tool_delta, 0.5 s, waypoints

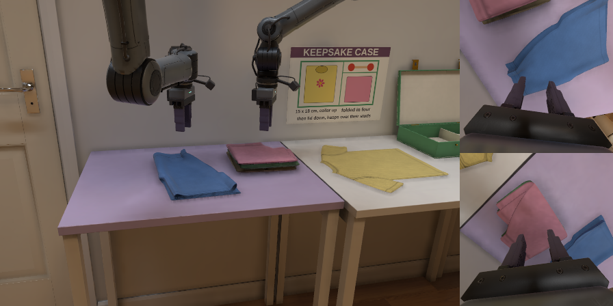R 119 310 1148, 0 100 0, -26 0 -97, 44. L -144 310 1130, 0 100 0, -26 0 -96, 44. Base. Camera 455, 0 33 94, 100 -1 0

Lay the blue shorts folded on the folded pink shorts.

R470538508500500483500 L498532510500500568500 B500500500
